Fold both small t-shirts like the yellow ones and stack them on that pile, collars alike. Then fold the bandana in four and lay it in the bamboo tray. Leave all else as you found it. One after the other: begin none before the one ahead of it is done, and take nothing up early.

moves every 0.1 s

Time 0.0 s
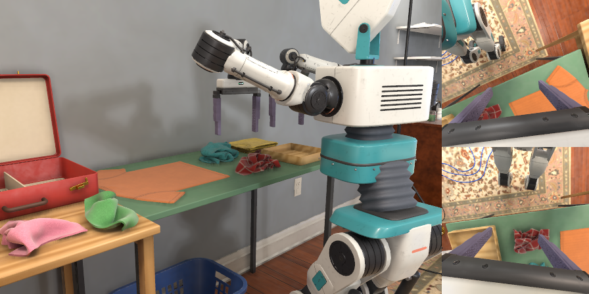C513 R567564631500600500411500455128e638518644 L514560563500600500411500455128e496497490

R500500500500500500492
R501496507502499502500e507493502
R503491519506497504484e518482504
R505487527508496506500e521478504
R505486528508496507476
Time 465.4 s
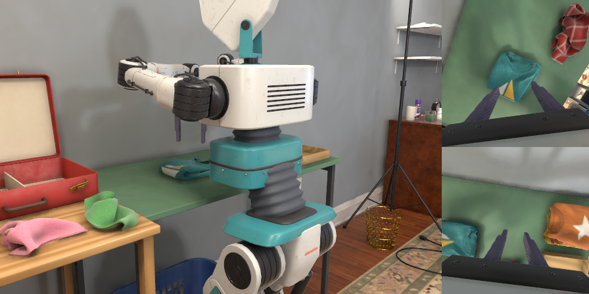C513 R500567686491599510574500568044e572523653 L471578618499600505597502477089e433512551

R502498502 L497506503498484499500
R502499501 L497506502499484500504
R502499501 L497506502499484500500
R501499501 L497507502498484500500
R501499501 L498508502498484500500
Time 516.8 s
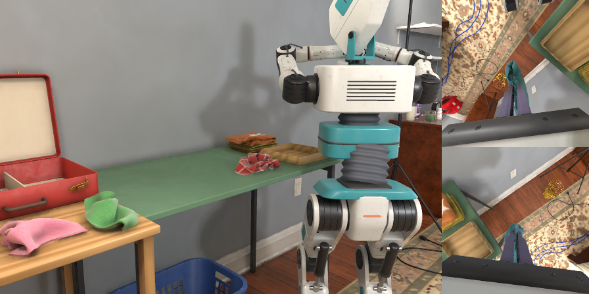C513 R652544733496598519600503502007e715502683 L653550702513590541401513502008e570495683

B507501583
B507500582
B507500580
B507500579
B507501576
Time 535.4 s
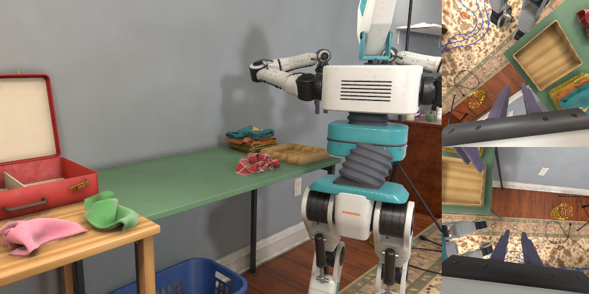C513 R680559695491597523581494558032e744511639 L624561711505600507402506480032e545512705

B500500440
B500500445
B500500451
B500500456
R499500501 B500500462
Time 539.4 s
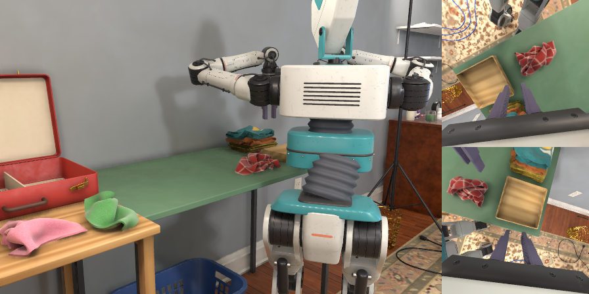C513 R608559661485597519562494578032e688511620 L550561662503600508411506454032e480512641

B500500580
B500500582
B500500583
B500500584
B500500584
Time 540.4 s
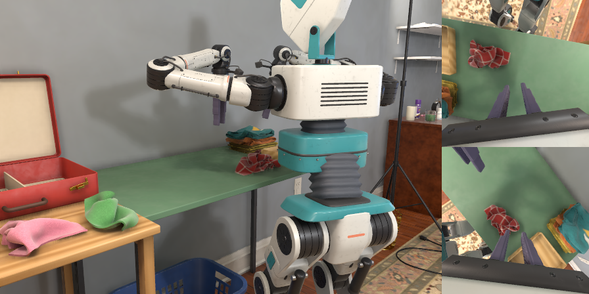C513 R544559652476597507504494600032e634511666 L497561619497600508455506411032e453512561

B500500573
B500500570
B500500565
B500500560
B500500556
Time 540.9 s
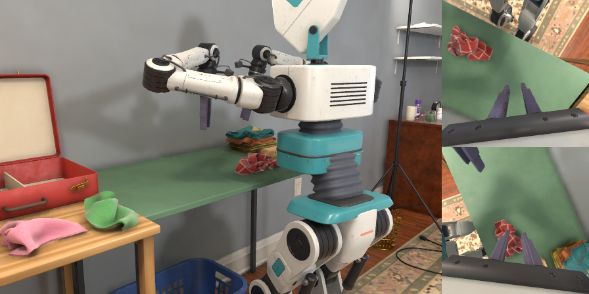C513 R523559638475597501479494598032e605511674 L485561594495600507479506402032e457512526

B500500551
B500500545
B500500539
B500500533
B500500527
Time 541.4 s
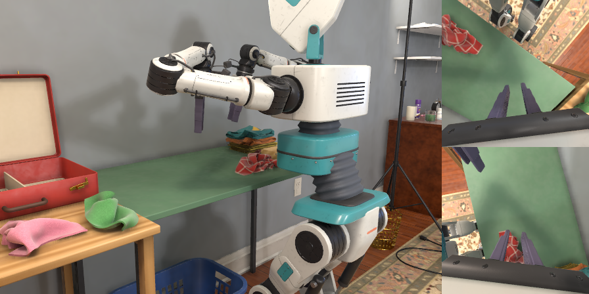C513 R511559627475597497464494593032e586511675 L481561577494600507494506400032e464512504

L500500501 B500500520
R501500501 B500500514
B500500508
hold
hold
hold
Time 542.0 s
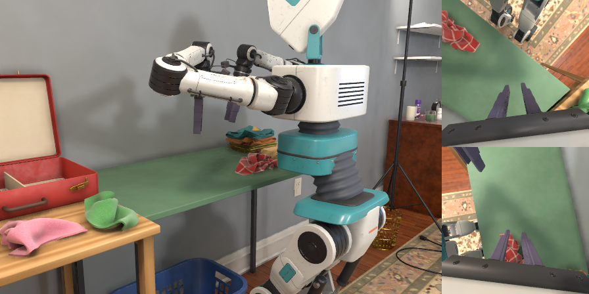C513 R509559624475597496461494592032e581511675 L481561574494600506498506400032e467512499

R511502506499503499500 L505501505500493499500
R521503511499507499500 L509503510500486498500
R525504513499509499500 L511504513500484498500
R525504513499508498500 L511504512501484498500
R524505512498508498500 L511504511501485498500
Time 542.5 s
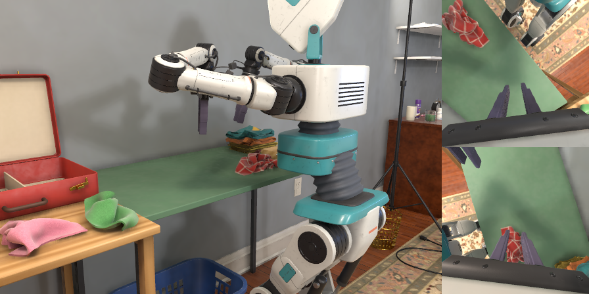C513 R519560629477597497472496596032e589513680 L485563578495600505520506402032e465511505

R523505511498508498500 L511505511500485498500
R522505511499508498500 L511505512500484498500
R521505511499508498500 L511505512500484498500
R521505510499508498500 L511505512501484498500
R521505509499508497500 L511505512501484498500e500493513
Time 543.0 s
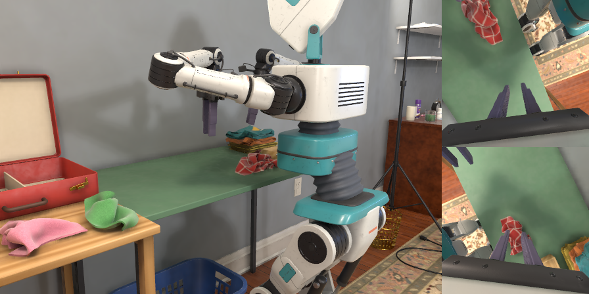C513 R530563635479598498485499599032e600515685 L491565584497600504546505411032e464509513

R519505508499508497500 L510505511501484498500
R518506507498508498500 L510505511501484498500
R517506506498508498500 L510506511500485497500
R516505506499508498500 L511506512500485497497
R516505505499509498500 L511506511500484498500
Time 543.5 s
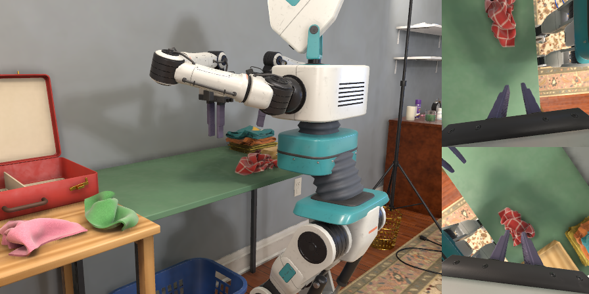C513 R541566639482598498502502600032e609516687 L497568591500600504573503431032e464507521

R516506504499509498500 L511506511500483499500
R515506504500509498500 L510506511500483499500
R515506504500509498500 L510507511500483499500
R515505504499510498500 L510507512500483499500
R516506504499510498500 L511507512500483500500
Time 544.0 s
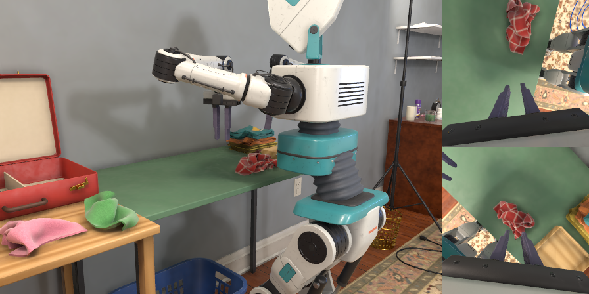C513 R549569641485599500520503598032e616518688 L503572597501600504591501458029e464505530

R515506503500509498500 L511507511500483499500
R514506502500509498500 L511508511499483499500e503495516
R513506502499509498500 L510508511499483499500
R514507502499509498500 L511508512500483499500
R512507501499509498500 L510509511500483499500
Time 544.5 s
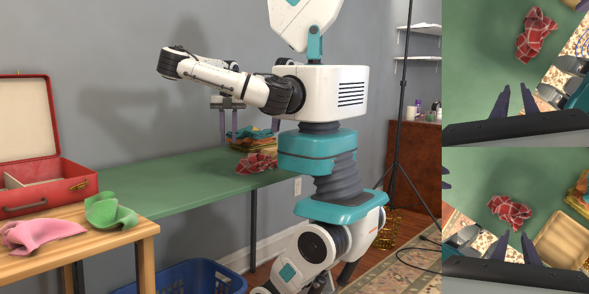C513 R557573643489599501537503593032e622519688 L509576603501600503600499490029e466504540

R511508501500509498500 L510509510500483499500
R509508501500510498500 L510510510500483499500
R508508500499510498500 L510510510500484499500
R506509499499509498500 L510511510500484499500
R504511499500509498500e499499500 L510511509500483499500
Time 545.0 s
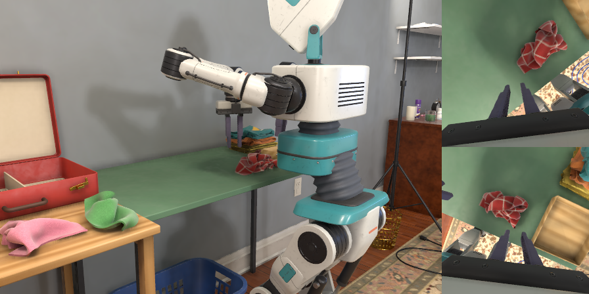C513 R562577643492600501552503585032e625521689 L514581608502600502598498519029e468505548

R503512498500508499500e500499500 L509512509500484499500
R502513498501507500500e498503500 L509514509500485499500
R502516498501507500500e498508501 L509516509500486499500
R502518498501507500500 L508517508500486500500
R501520498501506501500 L508519508500486500500
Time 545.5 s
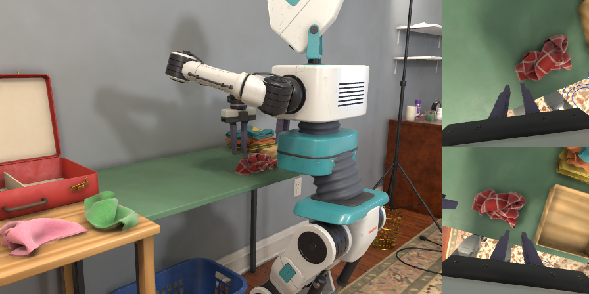C513 R563585642494600504565501576032e624523689 L519590614502600502587497549029e470507556

R501522498501506501500 L509520507500486500500
R500523499501507500500 L508520507500486500500
R500521499501507500500 L507519507500487499500e506506513
R500513499 L505512504500492499500
hold
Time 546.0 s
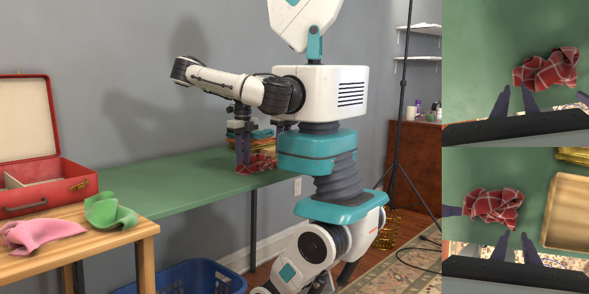C513 R564596641494600506573500568032e622529689 L523600617503600502574497568029e473510563

L500500500
R500500500
hold
hold
R499504500501500500500 L500503500
R499509500 L500507500499500501500
